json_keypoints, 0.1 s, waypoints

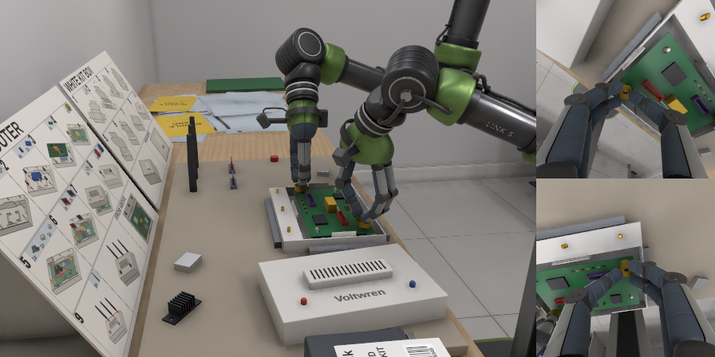R 483 -81 73, -1 -3 -100, -8 -100 3, 7, tips 0 -13 145, 12 12 146, -12 12 147. L 406 78 72, -3 2 -100, 62 -78 -3, 8, tips 0 13 145, 12 -12 146, -12 -12 147. Base. Camera 643 804 435, -10 -92 -38, -99 11 -1
{"right": {"points": [483.1, -78.3, 192.8, 483.6, -67.8, 72.5, 481.4, -95.1, 73.2], "thumb": [0.0, -12.6, 145.4], "index": [11.5, 11.9, 146.2], "middle": [-11.5, 11.9, 146.7]}, "left": {"points": [409.0, 75.1, 192.3, 414.3, 66.5, 71.9, 396.9, 88.5, 72.8], "thumb": [0.0, 13.2, 145.4], "index": [11.5, -12.2, 146.4], "middle": [-11.5, -11.8, 146.7]}, "base": [0.0, 0.0, 0.000]}

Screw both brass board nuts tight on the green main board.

{"right": {"points": [486.5, -78.7, 185.1, 491.5, -68.5, 64.8, 477.4, -93.4, 65.4], "thumb": [0.0, -13.9, 145.4], "index": [11.5, 12.7, 146.2], "middle": [-11.5, 12.1, 146.5]}, "left": {"points": [406.7, 73.9, 184.3, 408.8, 62.7, 64.1, 402.3, 89.8, 64.7], "thumb": [0.0, 13.0, 145.1], "index": [11.5, -12.4, 146.1], "middle": [-11.5, -12.4, 146.8]}, "base": [-0.3, -0.2, 0.000]}
